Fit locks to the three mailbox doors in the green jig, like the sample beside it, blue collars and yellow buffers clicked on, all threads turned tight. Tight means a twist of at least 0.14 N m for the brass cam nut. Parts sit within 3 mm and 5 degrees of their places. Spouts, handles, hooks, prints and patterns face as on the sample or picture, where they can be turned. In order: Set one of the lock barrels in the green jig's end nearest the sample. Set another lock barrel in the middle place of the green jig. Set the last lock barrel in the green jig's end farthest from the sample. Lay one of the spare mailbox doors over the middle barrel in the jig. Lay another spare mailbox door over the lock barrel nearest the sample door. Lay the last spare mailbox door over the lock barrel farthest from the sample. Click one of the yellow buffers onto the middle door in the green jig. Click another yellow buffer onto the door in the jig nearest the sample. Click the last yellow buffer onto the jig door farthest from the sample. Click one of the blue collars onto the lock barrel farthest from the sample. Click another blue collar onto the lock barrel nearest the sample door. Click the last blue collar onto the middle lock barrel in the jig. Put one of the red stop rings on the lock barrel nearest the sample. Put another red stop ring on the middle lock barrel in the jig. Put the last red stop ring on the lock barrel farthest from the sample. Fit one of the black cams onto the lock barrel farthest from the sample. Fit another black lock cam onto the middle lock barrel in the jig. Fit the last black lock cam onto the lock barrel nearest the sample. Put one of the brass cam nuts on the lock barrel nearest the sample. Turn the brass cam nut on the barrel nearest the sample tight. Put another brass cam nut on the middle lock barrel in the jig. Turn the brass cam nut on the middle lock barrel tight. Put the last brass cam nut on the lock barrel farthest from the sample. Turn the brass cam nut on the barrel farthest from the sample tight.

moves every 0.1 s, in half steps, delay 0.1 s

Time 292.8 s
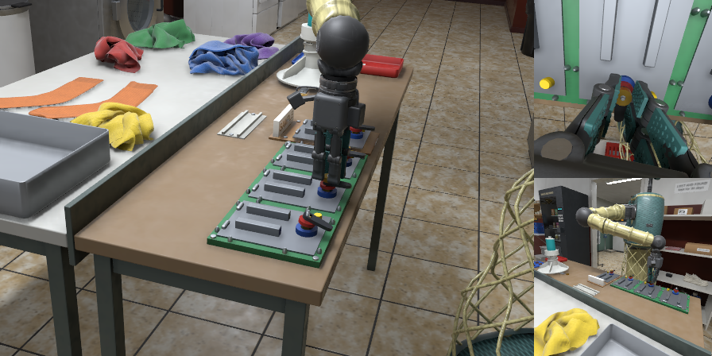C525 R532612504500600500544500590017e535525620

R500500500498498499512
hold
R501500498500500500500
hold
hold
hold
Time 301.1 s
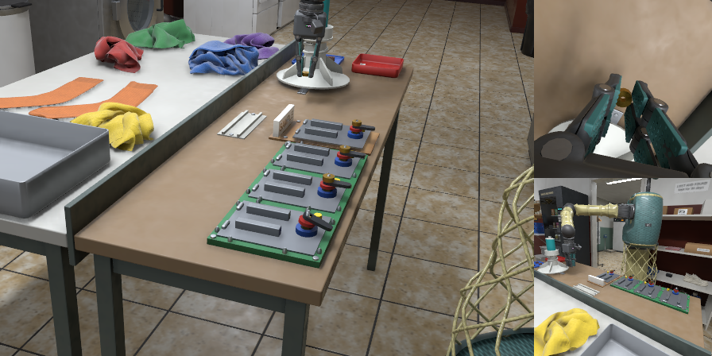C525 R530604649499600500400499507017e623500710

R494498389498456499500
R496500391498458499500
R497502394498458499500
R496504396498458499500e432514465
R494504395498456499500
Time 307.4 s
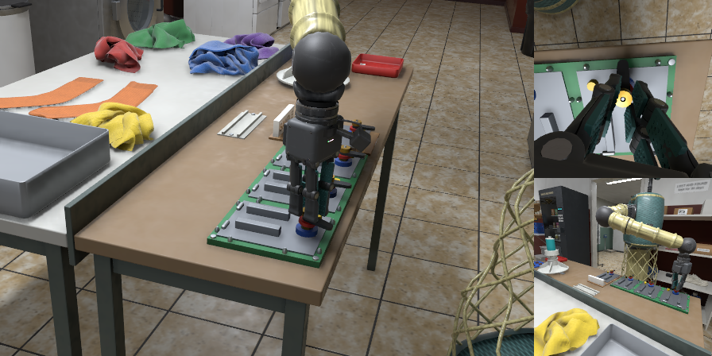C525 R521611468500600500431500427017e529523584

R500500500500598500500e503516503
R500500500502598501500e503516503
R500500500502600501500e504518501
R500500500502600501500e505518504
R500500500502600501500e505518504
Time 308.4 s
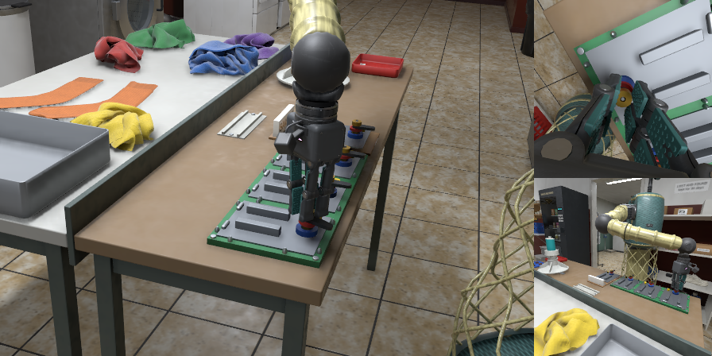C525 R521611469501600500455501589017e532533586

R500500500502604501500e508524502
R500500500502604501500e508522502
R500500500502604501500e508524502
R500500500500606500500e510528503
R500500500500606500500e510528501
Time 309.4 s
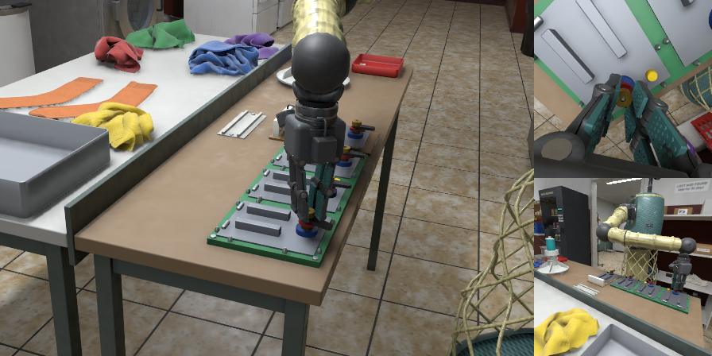C525 R521612468501600500596499530017e536546587

R501500498
hold
R501500498500498500512
hold
hold
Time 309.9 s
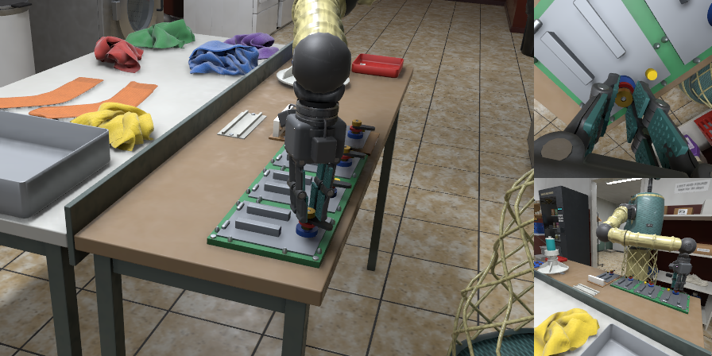C525 R521612468500600500596500529027e536546587

hold
R500500500500490500500
R499500502500466500500e497492501
R500498500500438500500
R502498501500416500500e492478499
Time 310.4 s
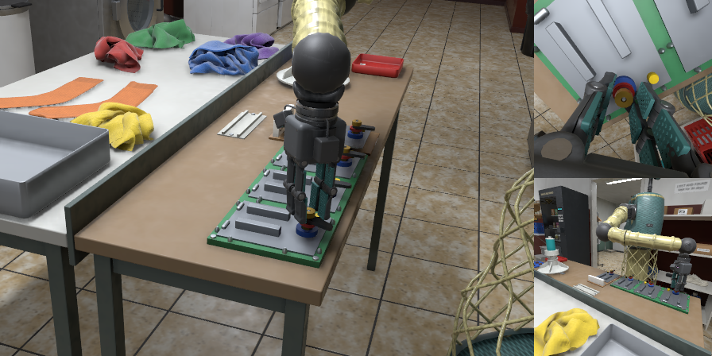C525 R521612469500600500589500546029e536545587

R500498500500402500500e492478499
R502500501500398500500e491476501
R500498500498398499500e490472499
R500498500500396500500e491474495
R500498500500396500500e493478496
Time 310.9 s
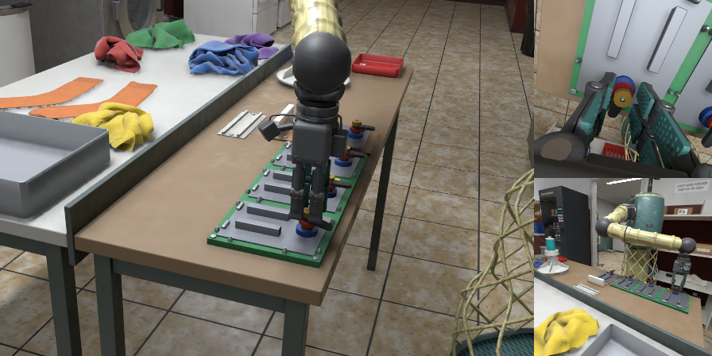C525 R521611469500600500516500599029e533539587

R501498498500398500500
R500500500500398500500e492474498
R500498500498398499500e494482498
R500500500500398500500e495482496
R500498500500396500500e495480496
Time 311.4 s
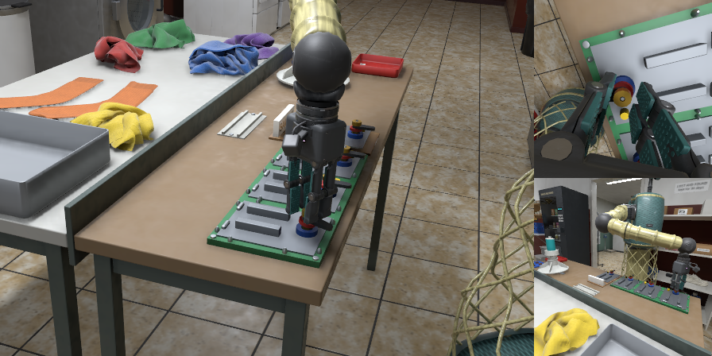C525 R521611469500600500427500569029e531532586

R501498498500396500500e495480496
R500498500500398500500e495480496
R500498500500398500500e496480494
R500498500500398500500e496480499
R502500501500398500500e497484497
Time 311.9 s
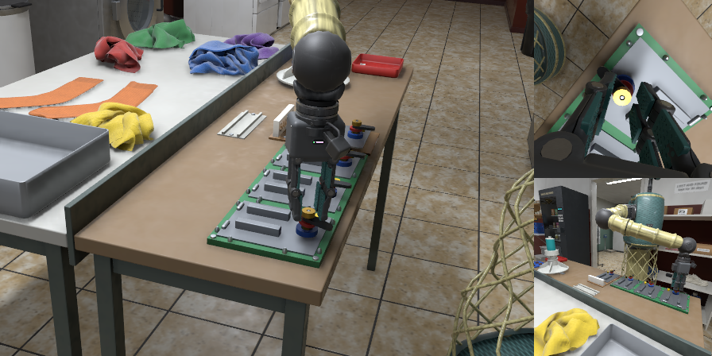C525 R521611468500600500403500477029e530526585

R502500501500396500500e497484497
R500498500500396500500e497482497
R500498500498398499500e496480499
R500500500500398500500e497484497
R500498500500398500500e497488495
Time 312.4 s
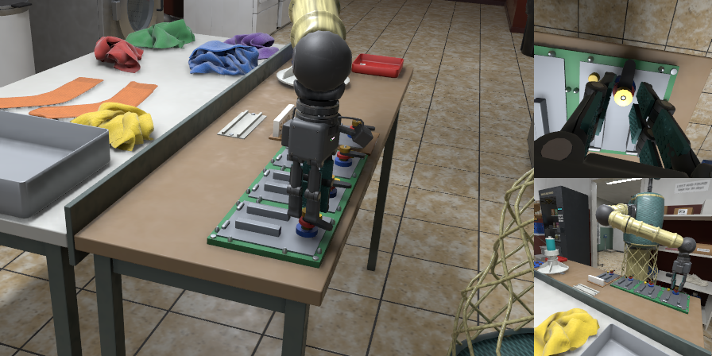C525 R521611469500600500464500407029e529521584

R500498500500396500500e497486495
R500500500500398500500e498486499
R503500499500398500500e495462490
R500498500500402500500
R498496499500414500500
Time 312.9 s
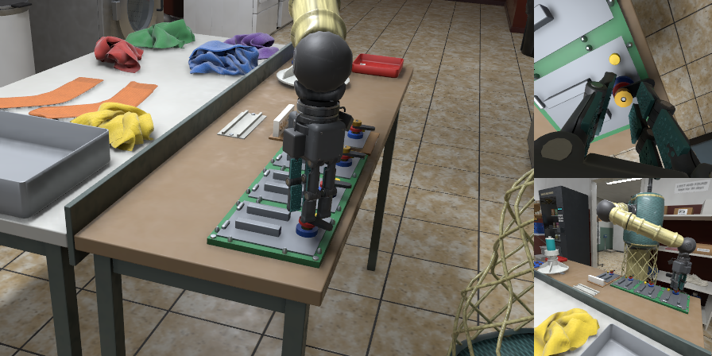C525 R521611468499600500558500418029e528516582

R500498500501434498500
R502500501501466498500
R501500498500490500500
hold
R500498500
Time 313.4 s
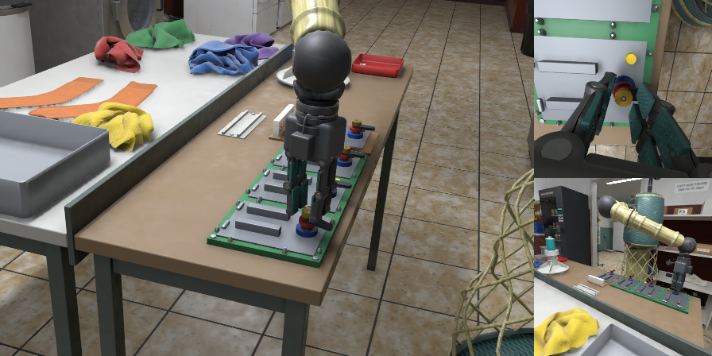C525 R521611468500600500585500447029e528511580

R500498500500500500471
hold
R500500500
hold
R500500500500506500500e501508504
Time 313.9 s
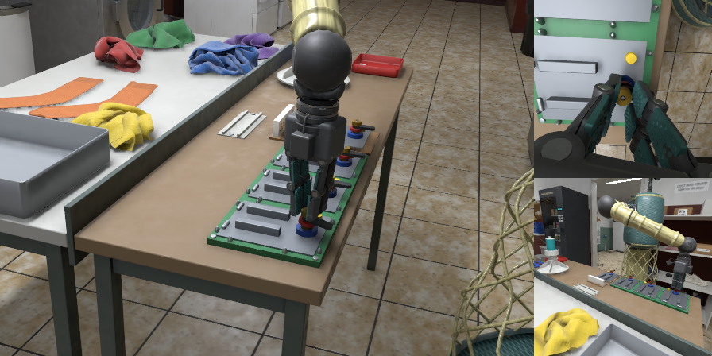C525 R521611468500600500585500447017e528511580

R500500500500530500500e501510509
R500500500500558500500
R500500500500582500500e501506504
R500500500500596500500e501510504
R500500500500602500500e501514503
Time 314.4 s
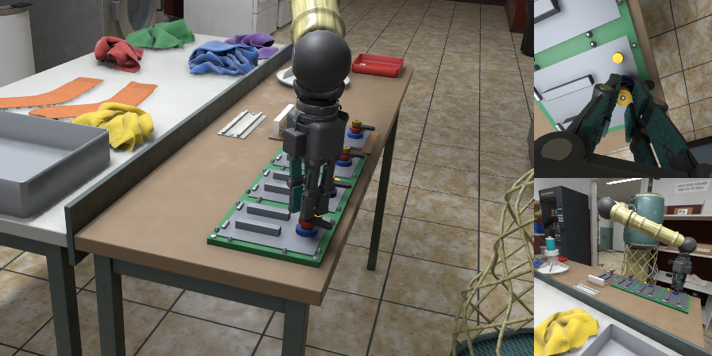C525 R521611468500600500550500413017e528512581

R500500500500604500500e501512503
R500500500500604500500e501512503
R500500500502602501500e501510503
R500500500501602503500e501510503
R500500500499604502500e501512503
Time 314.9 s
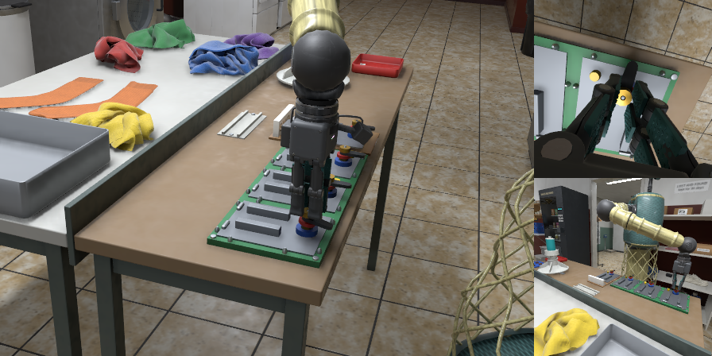C525 R521611468501600500456501410017e528515582

R500500500500604500500e501510503
R500500500500602500500e501512503
R500500500502602501500e502512507
R500500500502602501500e503514505
R500500500502604501500e503512505
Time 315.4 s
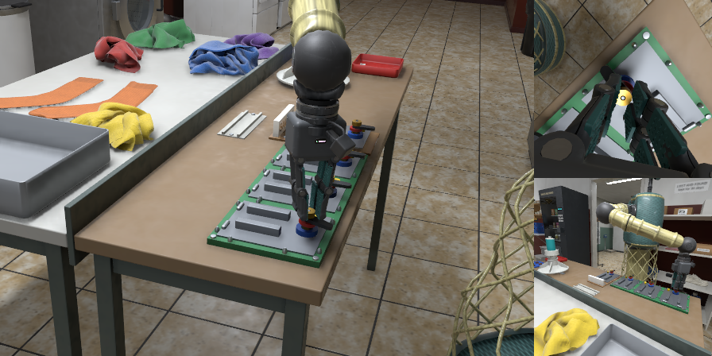C525 R521611468500600500401500487017e529519583

R500500500502604501500e503512505
R500500500502602501500e503514505
R499500502500602500500e503514505
R499500502500604500500e503514505
R500500500502604501500e503516503
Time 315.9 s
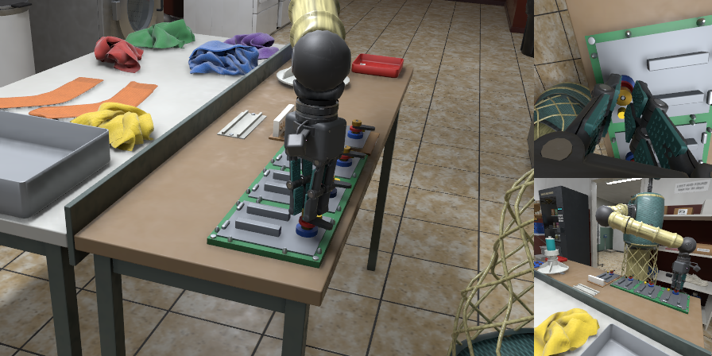C525 R521611468501600499434501575017e529523584

R500500500502602501500e503516503
R500500500502602501500e504516501
R500500500502602501500e504518501
R500500500502604501500e504518501
R500500500502602501500e504518501
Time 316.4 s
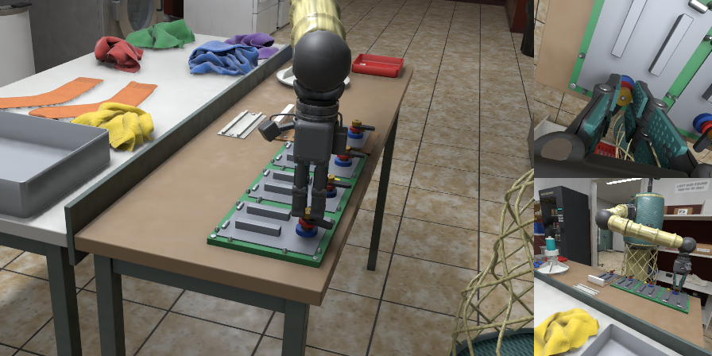C525 R521611468500600500525500597017e530527585

R500500500502602501500e505520504
R500500500500602500500
R500500500500588500500e505518504
R500500500500570500500
R500500500502542501500
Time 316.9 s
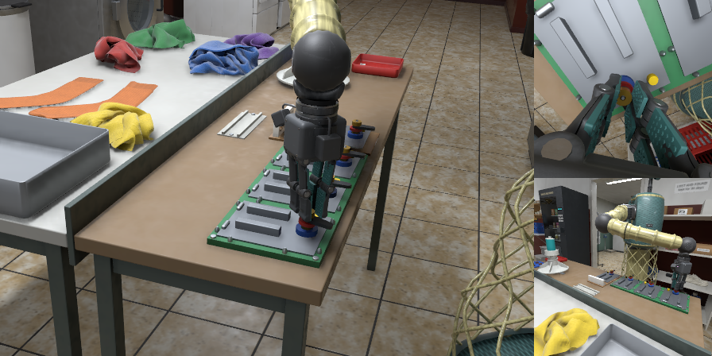C525 R521611468500600500592500540017e532532586

R501500498
R501500498500502500500
R500500500
R500500500500500500512
hold
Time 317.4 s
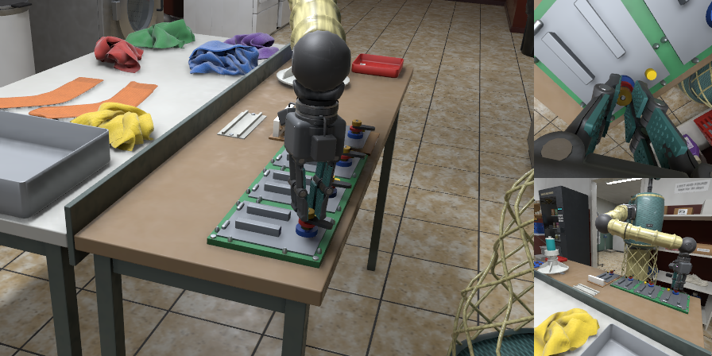C525 R521611468500600500596500529017e532533586

hold
hold
R503500499500496500500
R503500499500474500500e501502498
R500500500500448500500
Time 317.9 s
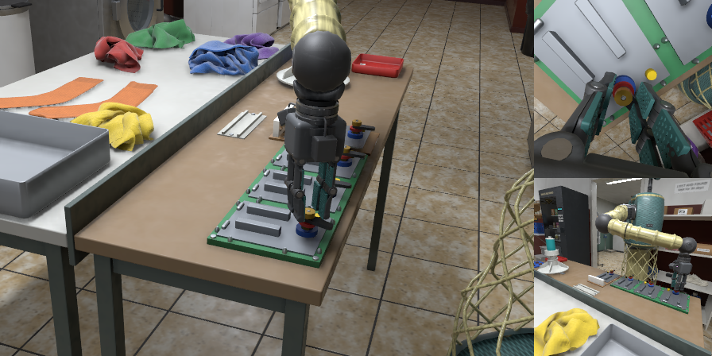C525 R521611468500600500595500532029e532533586

R499500502500424500500e497486503
R500498500498406499500e496484501
R500498500498400499500e494478498
R500498500500398500500e495478496
R500500500500398500500e496482494
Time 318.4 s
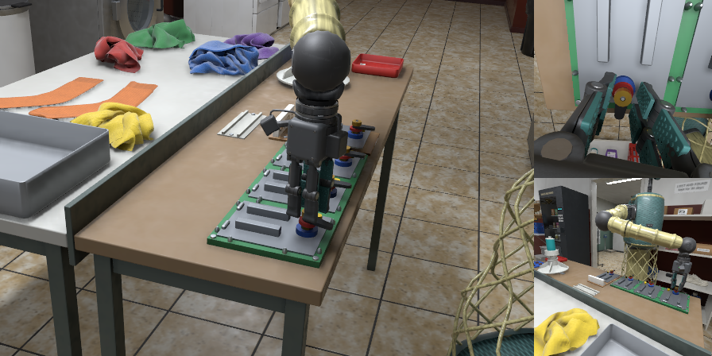C525 R521611469500600500542500591029e531529585

R500500500500398500500e496482499
R500498500500398500500e497484497
R503498499500396500500
R502500501500396500500e496480499
R500498500498398499500e497488501
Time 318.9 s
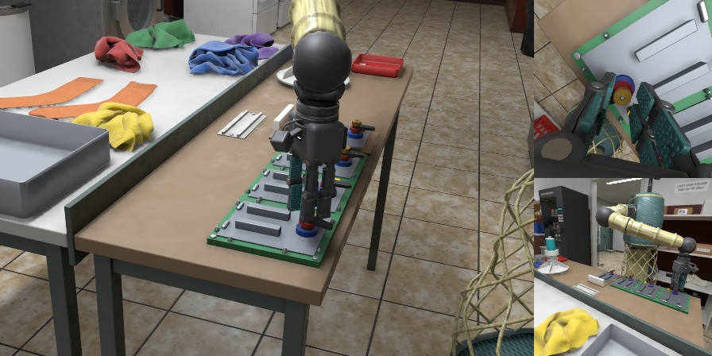C525 R521611468500600500448500585029e530524584

R500502500498398499500e498490499
R500500500500396500500e497486495
R500498500500398500500e497484495
R500498500500398500500e497484495
R500500500500396500500
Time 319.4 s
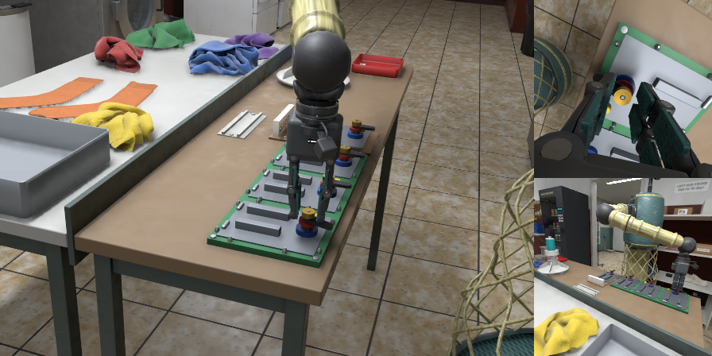C525 R521611468500600500400500505029e529520583

R500500500500398500500e494452487
R500498500500398500500
R501498498500398500500e498480493
R502500501498398499500
R499500502498396499500e499494502
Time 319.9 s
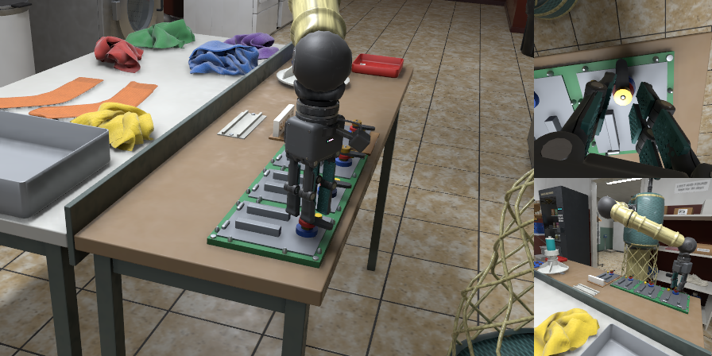C525 R521611468500600500440500420029e528512580

R500500500500396500500e500498500
R501500498500398500500
R501498498500398500500e499490496
R500498500500396500500e500498500
R502500501500398500500
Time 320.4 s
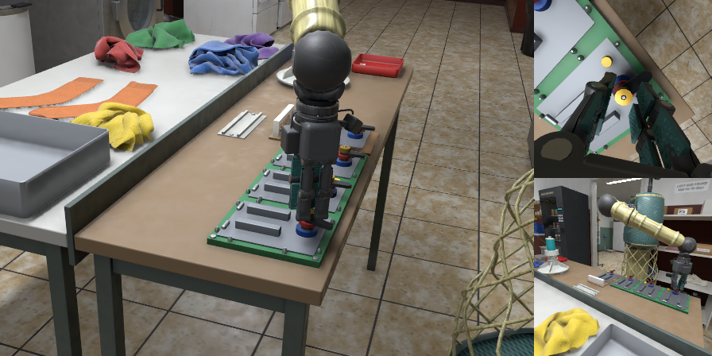C525 R521611468500600500534500406029e528509579

R500500500498408499500e499496496
R501500498498424499500
R499500502500454500500
R500498500500482500500
hold
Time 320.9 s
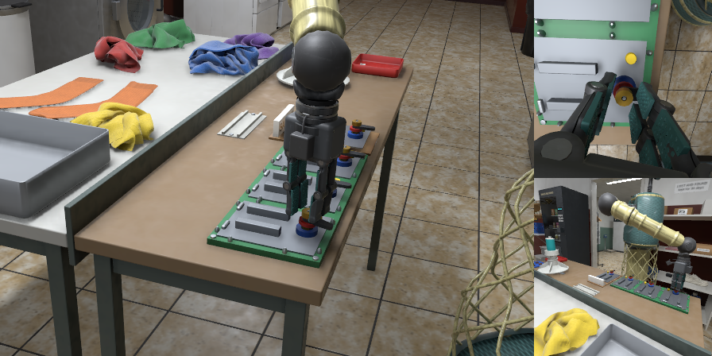C525 R521611468500600500585500447029e527507579

hold
R500500500500502500471
hold
hold
hold
hold
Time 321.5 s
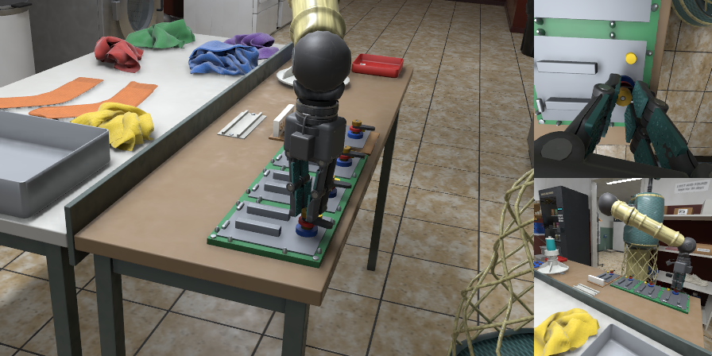C525 R521611468500600500585500447017e527507579

R500500500500520500500e501510504
R500500500500546500500
R500500500500572500500e500506500
R500500500502592501500e501506504
R500500500500600500500e501508504
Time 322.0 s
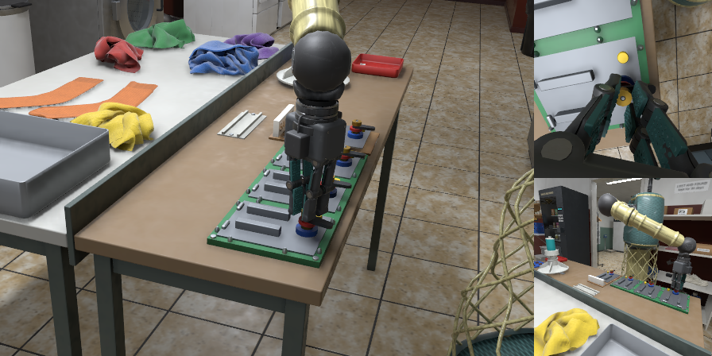C525 R521611468500600500563500423017e528509579

R500500500500602500500e501506504
R500500500502602501500e501506504
R500500500502604501500e501508504
R500500500502604501500e501508504
R500500500502602501500e501504504
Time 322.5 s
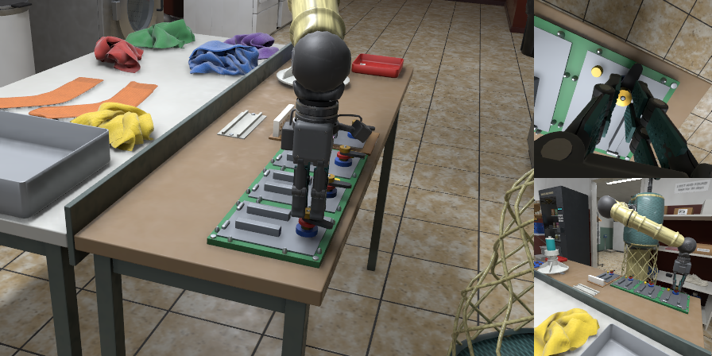C525 R521611468500600500472500404017e528511580

R500500500501602503500e501504504
R500500500501604503500e501510503
R500500500502604501500
R500500500500602500500e501506504
R500500500500602500500e501514503
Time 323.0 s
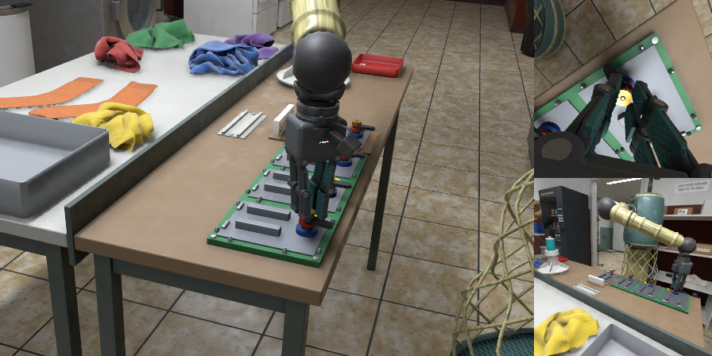C525 R521611468500600500405500470017e528513581

R499500502502602501500e501512503
R500500500502602501500e501510503
R500500500502602501500e501510503
R499500502502602501500e501510503
R499500502502604501500e502512507
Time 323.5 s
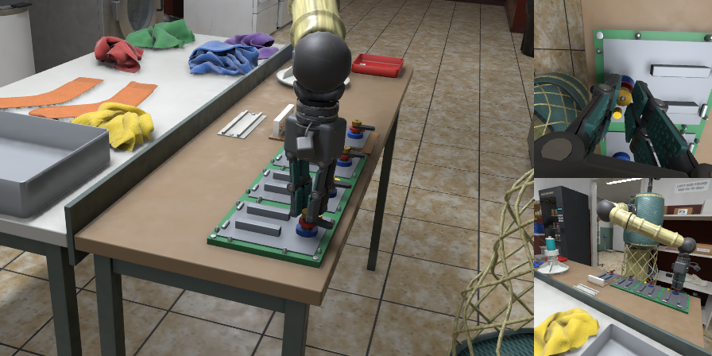C525 R521611468500600500422500562017e528516582

R499500502502604501500
R500500500502602501500e502510501
R500500500502602501500e503514505
R499500502502604501500e503516505
R499500502500604500500e503516505
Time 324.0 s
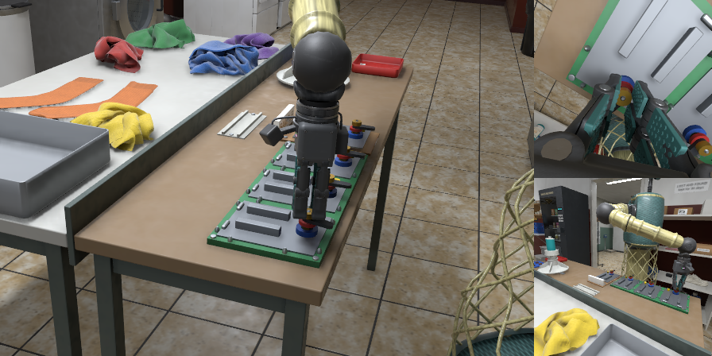C525 R521611468500600500508500600017e529519583

R500500500500602500500e503514505
R500500500502602501500e503514503
R500500500502594501500
R500500500500580500500e502512501
R500500500500554500500
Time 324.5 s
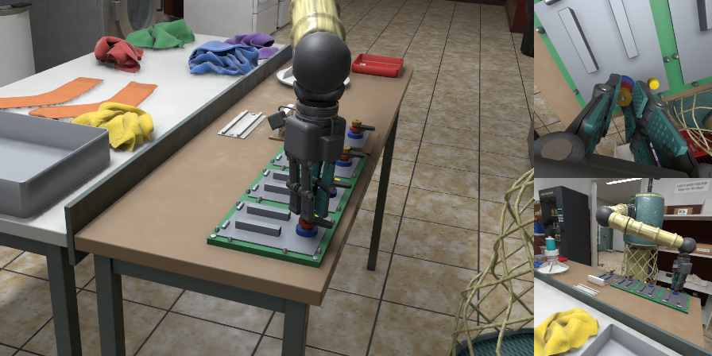C525 R521611468500600500586500551017e529523584

R500500500500524500500
hold
hold
R500500500502500501512
hold
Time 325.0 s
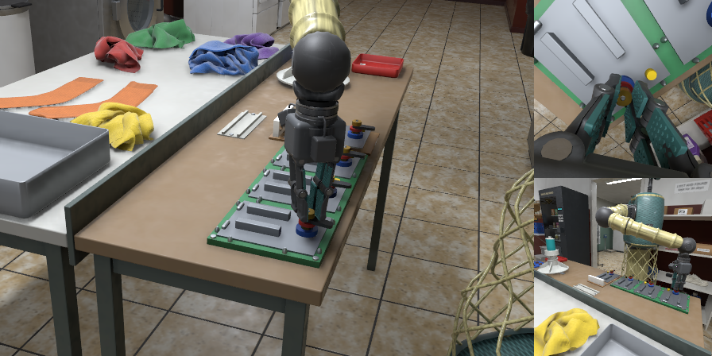C525 R521611468500600500596500528017e530524584

hold
hold
R501498498500494500500
R501498498498472499500e500500500
R501500498498446499500
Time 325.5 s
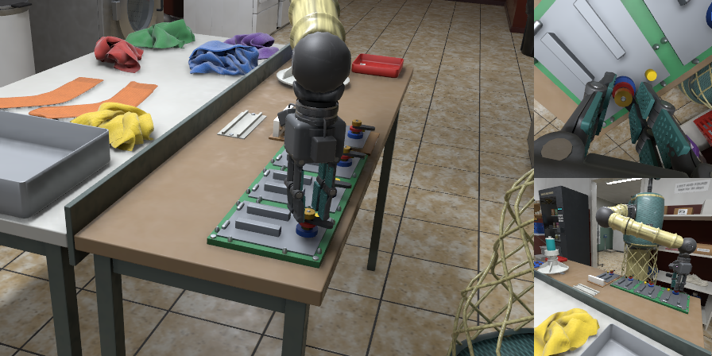C525 R521611468500600500595500530029e530524584

R502500501500422500500e498490499
R502500501499404502500e497488495
R501502503500398500500e497484501
R499498502500398500500e497486495
R498498499500398500500e498488499
